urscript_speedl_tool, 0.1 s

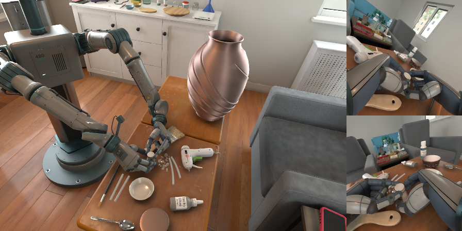R -55 637 477, 66 66 35, 47 0 -88, 40, tips 15 20 122, 23 75 123, 6 75 123, -9 31 79, -18 32 70. L -52 612 491, -53 29 -79, -83 2 56, 0, tips 16 -39 122, 16 -73 123, 7 -32 70, -8 -29 64, -17 -31 56. Camera 661, 4 65 76, 100 -5 0

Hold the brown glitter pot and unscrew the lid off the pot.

speedl(in_tool([0.001, 0.002, 0.018, 0.00, 0.00, 0.00]), a=5) # right
rq_move(144) # right
set_thumb([0.000, 0.000, 0.000]) # right
set_index([0.000, 0.000, 0.000]) # right
set_middle([0.000, 0.000, 0.000]) # right
set_ring([0.000, 0.000, 0.000]) # right
set_little([0.000, 0.000, 0.000]) # right
speedl(in_tool([0.000, 0.000, 0.000, 0.00, 0.00, 0.00]), a=5) # left
rq_move(255) # left
set_thumb([0.000, 0.000, 0.000]) # left
set_index([0.000, 0.000, 0.000]) # left
set_middle([0.000, 0.000, 0.000]) # left
set_ring([0.000, 0.000, 0.000]) # left
set_little([0.000, 0.000, 0.000]) # left
